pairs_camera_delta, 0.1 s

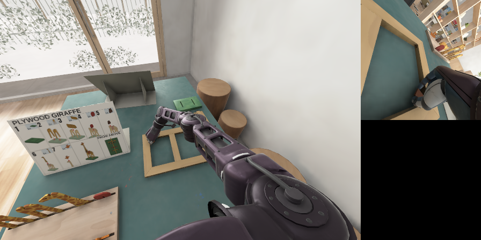R -162 130 730, -22 57 79, -48 64 -59, 11, tips 12 23 105, 13 57 106, 6 36 61, -8 34 54, -18 33 48. Base. Head -24 48. Camera 1446, 0 -67 -75

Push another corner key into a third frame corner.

position x=+3 y=+1 z=-1 grip=+1 thumb thumb_x=+0 thumb_y=+0 thumb_z=+0 index index_x=-1 index_y=+0 index_z=+0 middle middle_x=+0 middle_y=+0 middle_z=+1 ring ring_x=+0 ring_y=+0 ring_z=+2 little little_x=+0 little_y=+0 little_z=+1 | base forward=+0 left=+0 turn_left=+0.0 | head pan=+0.2 tilt=+0.0
